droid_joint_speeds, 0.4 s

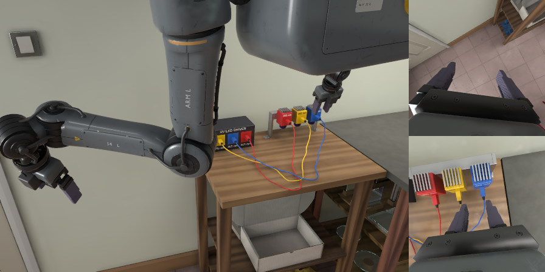R joints 53 70 -92 86 -30 -23 -72, 479 -518 160, 39 -15 -91, -20 -98 8, 41. L joints 9 -8 53 105 51 -106 26, 334 483 203, 37 -21 -91, -75 -64 -16, 94. Torso joints 625. Base. Camera -403 440 663, 80 -39 -45, -45 -89 -2

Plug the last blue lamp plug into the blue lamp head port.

[-0.04, 0.24, 0.06, 0.68, 0.06, -0.31, 0.20, 0.00, 0.00, 0.00, 0.00, 0.00, 0.00, 0.00, 0.00, 0.00, 0.000, 0.000, 0.000, 0.000]
